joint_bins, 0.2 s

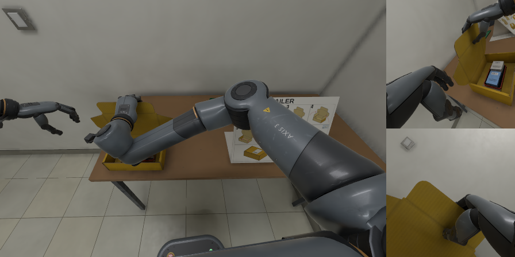R joints 89 11 -98 89 12 -93 117, 595 176 987, 65 -4 -76, 76 -5 65, 23, tips 17 27 123, 25 66 124, 6 68 124, -14 64 121. L joints 86 95 -118 79 -8 47 96, 570 429 957, 3 -18 -98, -76 64 -14, 52, tips 17 -12 124, 27 -81 124, 6 -81 125, -16 -81 121. Torso joints 626. Base. Head -7 49. Camera 128 -9 1378, 66 -8 -75, -12 -99 0

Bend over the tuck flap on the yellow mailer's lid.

127 121 114 119 107 119 140 12 129 132 127 128 126 128 128 127 128 128 128 128 128 128 128 128 128 128 128 139 128 128 128 128 128 128 128 128 128 128 128 128 128 128 128 128 128 128
